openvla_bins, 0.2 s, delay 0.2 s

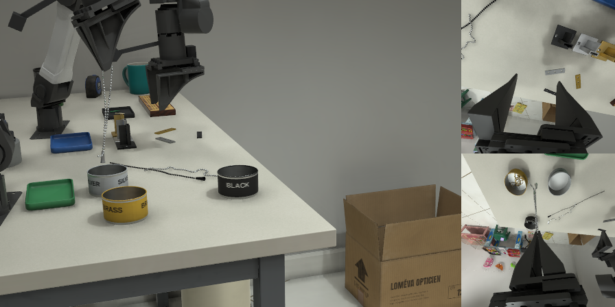R -203 -144 1031, 40 86 32, -50 -9 86, 2. L -158 -112 1397, 7 96 28, -33 -24 91, 75. Camera 363, -3 -96 -27

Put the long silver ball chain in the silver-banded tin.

123 125 141 136 132 130 5 128 128 128 128 128 128 255
